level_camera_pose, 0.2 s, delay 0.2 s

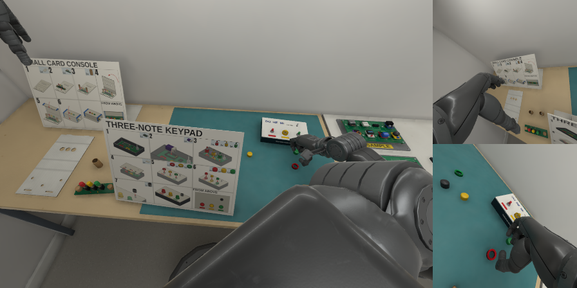R 319 600 399, 0 100 1, -27 -1 96, 22, tips 16 21 106, 17 73 108, 7 44 74, -10 40 66, -21 39 59. L -400 177 388, 0 100 0, 57 0 -82, 96, tips 15 12 123, 21 -106 124, 4 -106 125, -13 -107 122, -28 -104 102. Base. Head -35 52. Camera 644, 0 79 61, 100 0 0
R580650350500600501473499596022t500500500i500500500m500500500r500500500l500500500 L400544347500600500557500418096t500500500i500500500m500500500r500500500l500500500 B500500500 E500500

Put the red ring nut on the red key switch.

R580654345500600501447500585022r500500499
